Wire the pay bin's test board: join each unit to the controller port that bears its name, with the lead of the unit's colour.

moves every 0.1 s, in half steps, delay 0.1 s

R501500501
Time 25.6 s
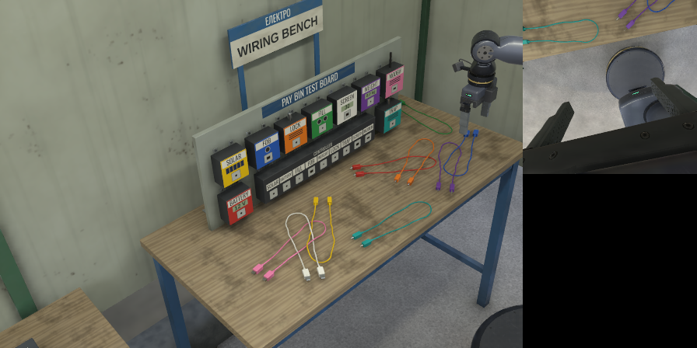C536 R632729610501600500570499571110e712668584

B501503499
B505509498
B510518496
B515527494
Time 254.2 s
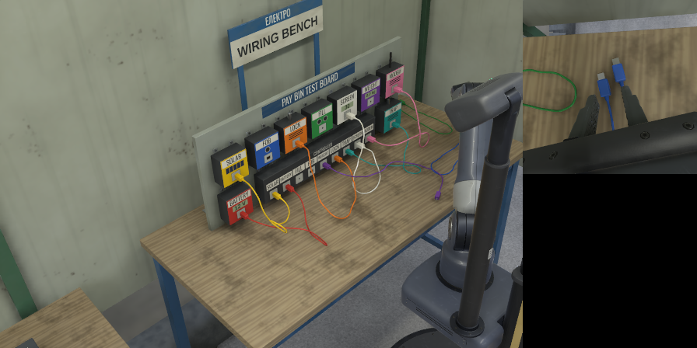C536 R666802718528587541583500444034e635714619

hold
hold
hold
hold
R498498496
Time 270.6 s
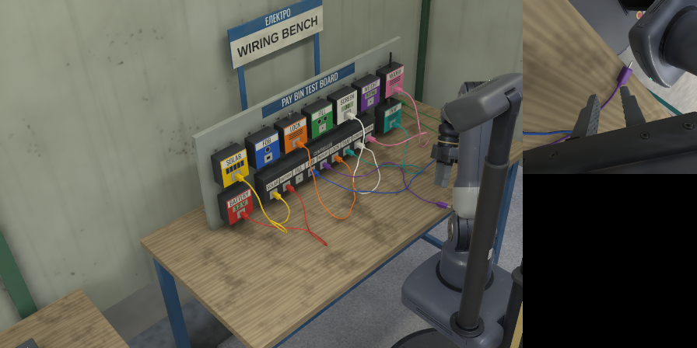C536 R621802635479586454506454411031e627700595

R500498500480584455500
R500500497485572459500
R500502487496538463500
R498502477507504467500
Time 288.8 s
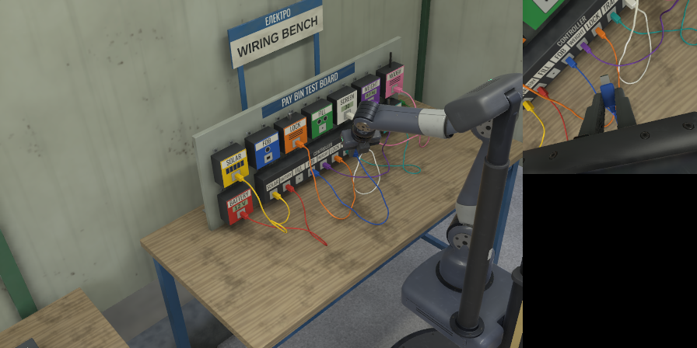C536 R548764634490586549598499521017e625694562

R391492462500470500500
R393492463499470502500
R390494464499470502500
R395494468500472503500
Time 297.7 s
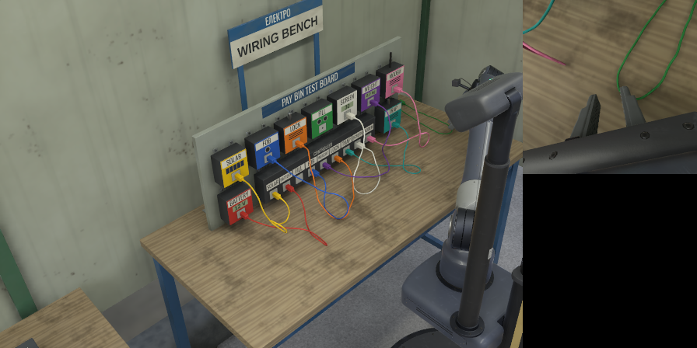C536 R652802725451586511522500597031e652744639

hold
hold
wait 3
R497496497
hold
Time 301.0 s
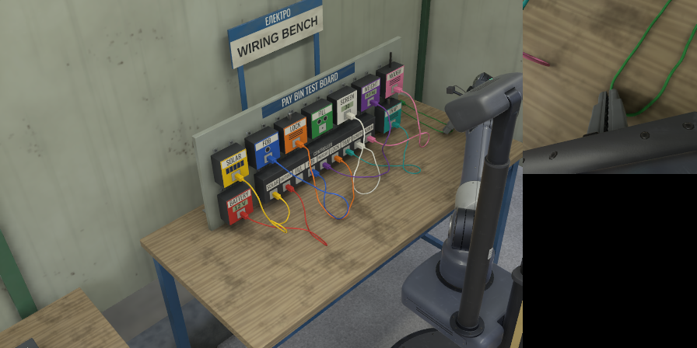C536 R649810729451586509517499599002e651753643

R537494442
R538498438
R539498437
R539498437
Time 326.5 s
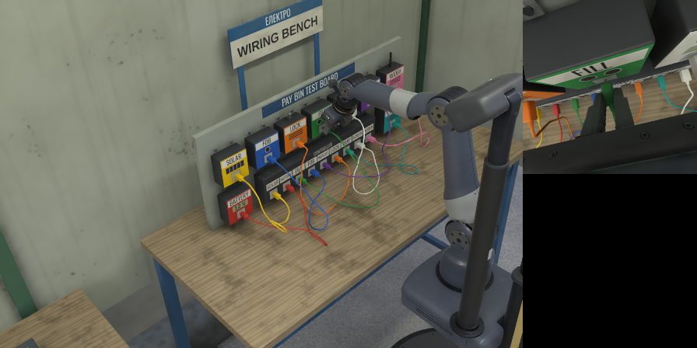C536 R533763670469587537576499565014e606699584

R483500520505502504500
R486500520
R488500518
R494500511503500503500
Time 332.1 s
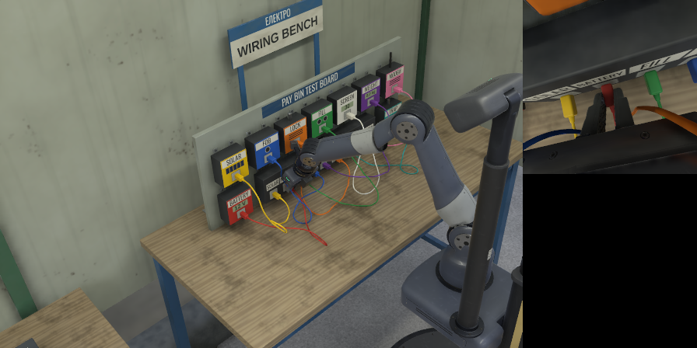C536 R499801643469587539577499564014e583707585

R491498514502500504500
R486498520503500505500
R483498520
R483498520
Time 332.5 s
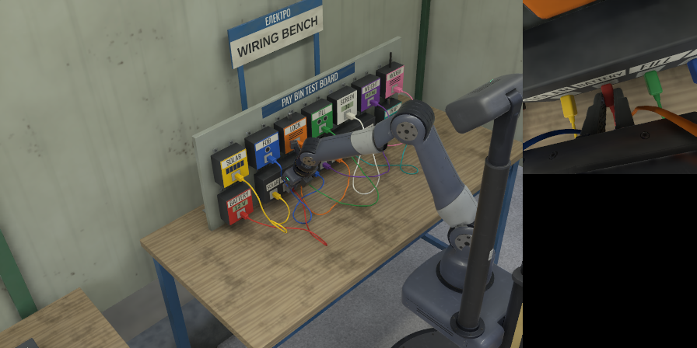C536 R499801643469587538577499564014e582708586

R487498515
R496500507503500503500
R500500503502500501500
hold
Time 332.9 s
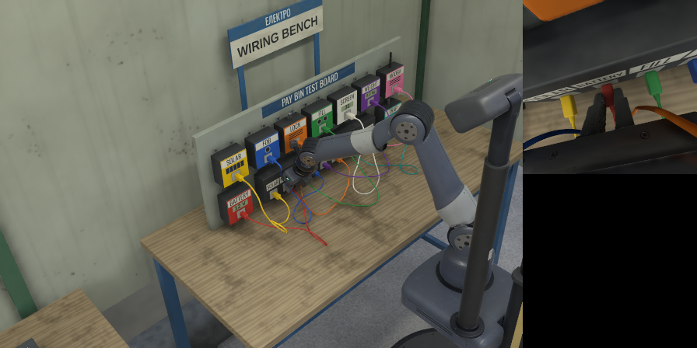C536 R499801643469587538577499564014e582707586

hold
R502500501
R504500498
hold
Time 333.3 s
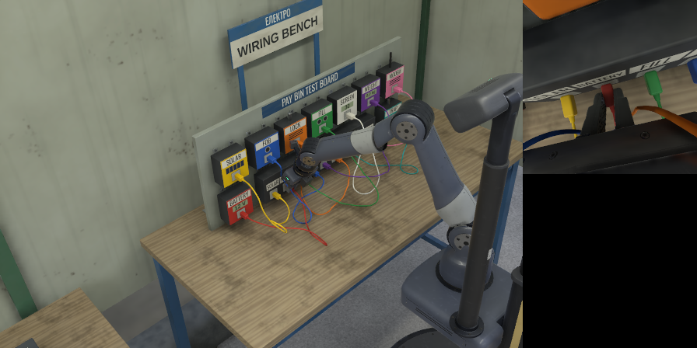C536 R499801643469587539577499564014e582707585

hold
R504500498500502500519
hold
R504498498
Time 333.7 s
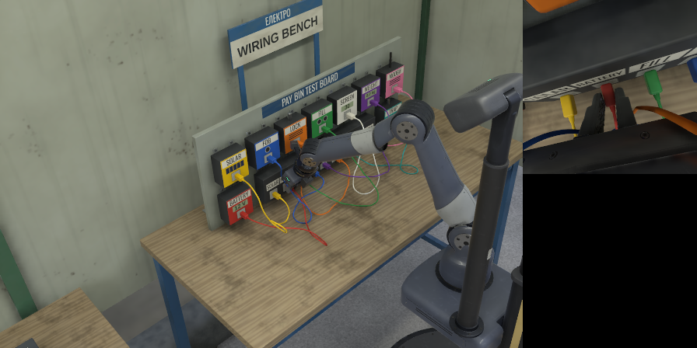C536 R499801642469586539577499564022e583707585

hold
hold
hold
R505492497
R512478489
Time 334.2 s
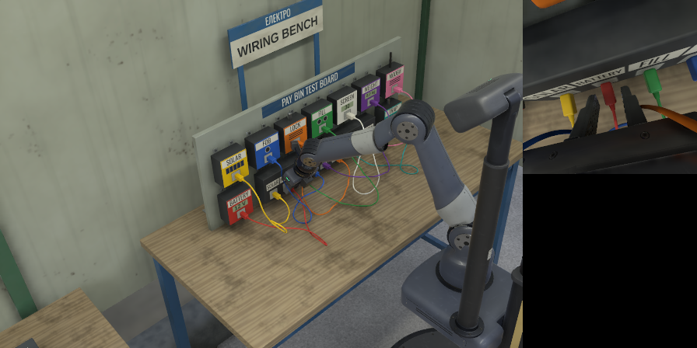C536 R500800642469587539577499564033e583707585

R523460475
R536442457
R544430440
R545426433
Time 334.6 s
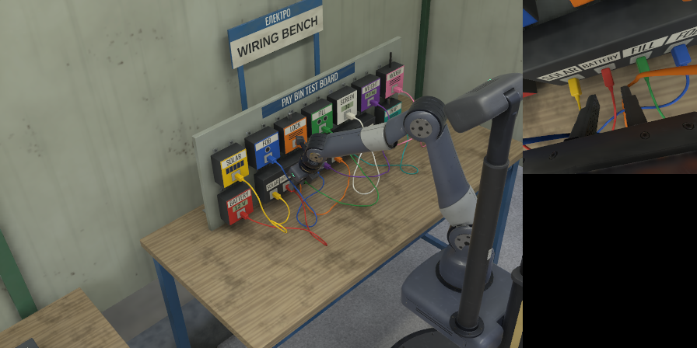C536 R505791635468586539577499564033e590703580

R538424432498502499500
R525420432498506499500
R509422430500510500500
R492432421500514500500
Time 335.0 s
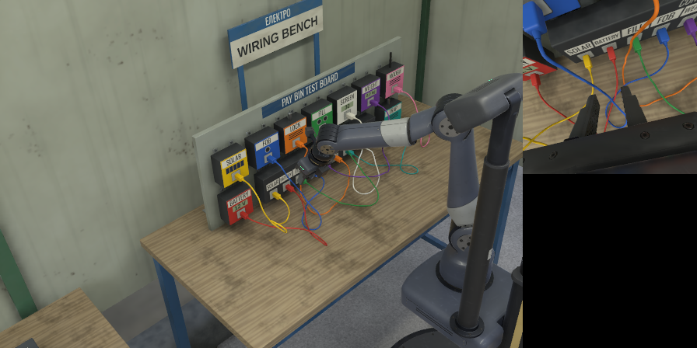C536 R511774620470587540579499561033e604697570

R476448416498518499500
R462464414498522499500
R450480412499524502500
R445492413499524502500
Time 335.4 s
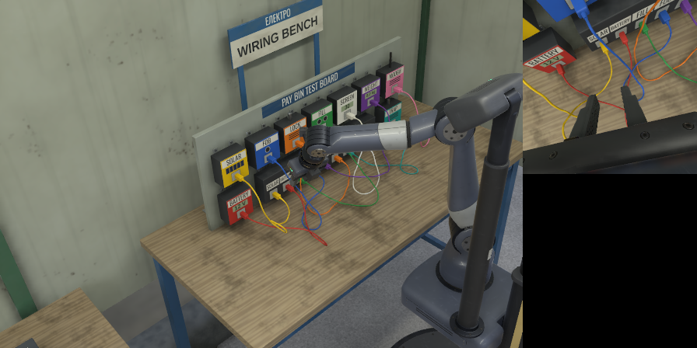C536 R504763601476587544587499549033e602697566

R441500415500524500500
R437508417500524500500
R437514419500524500500
R436516421499526502500
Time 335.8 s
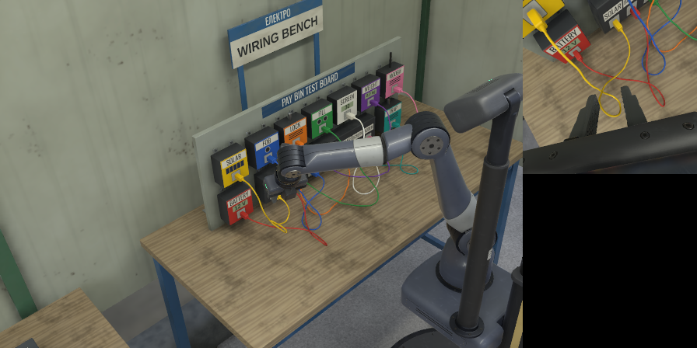C536 R488765580486586548596499529033e581705559

R436518424499524502500
R436520429500522500500
R446518440500520500500
R463514457499514502500
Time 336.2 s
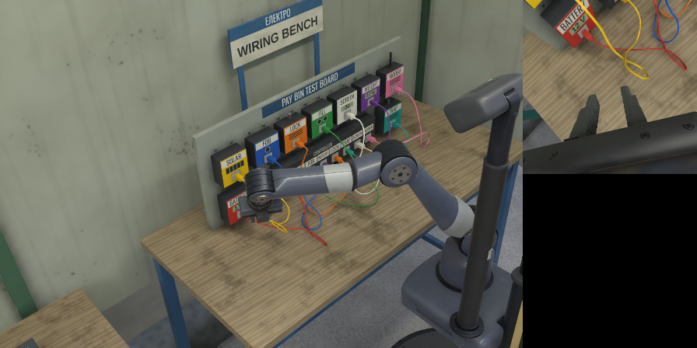C536 R474769565495586550599499512033e560721551

R481506476499508502500
hold
R500500500
hold
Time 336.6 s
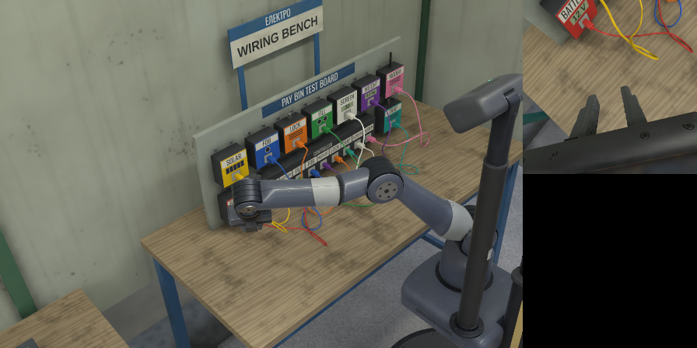C536 R471770562497587550600499508033e556726550

hold
hold
hold
hold
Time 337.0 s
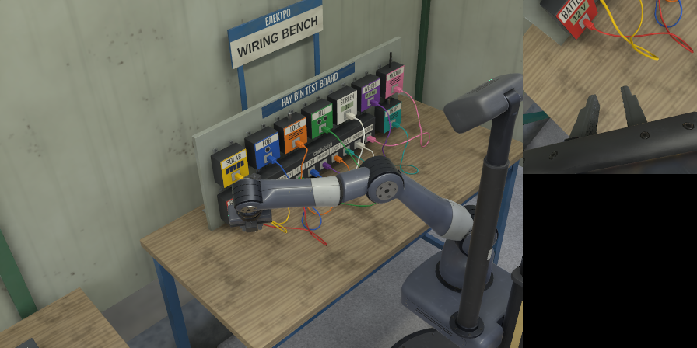C536 R471770562496587550600499508033e556725550

hold
hold
hold
hold
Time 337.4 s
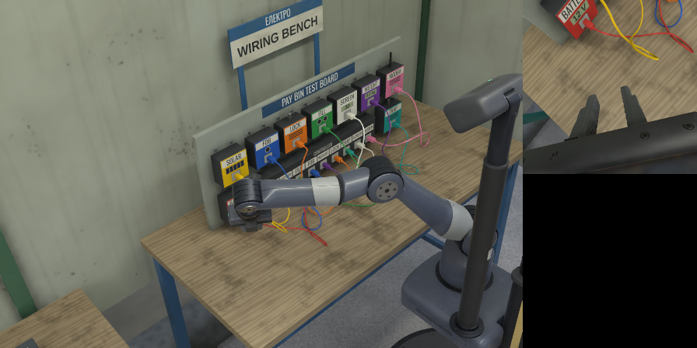C536 R471770562496587550600499508033e556725550

done
